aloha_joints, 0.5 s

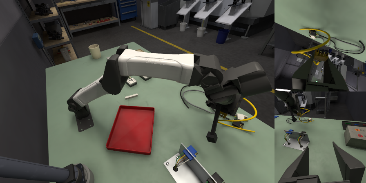R joints -70 -35 161 50 22 84, 259 -338 127, 88 29 -37, 37 -92 15, 75. L joints 44 56 35 53 128 52, 546 -56 102, 76 13 -64, -29 94 -15, 32. Camera 161 -204 491, 28 69 -67, 89 -44 -9
[0.761, 0.981, 0.619, 0.923, 2.236, 0.912, 0.42, -1.223, -0.604, 2.815, 0.868, 0.381, 1.471, 1.00]

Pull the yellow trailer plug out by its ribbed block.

[0.786, 0.981, 0.617, 0.874, 2.282, 0.912, 0.29, -1.223, -0.604, 2.815, 0.868, 0.381, 1.471, 1.00]
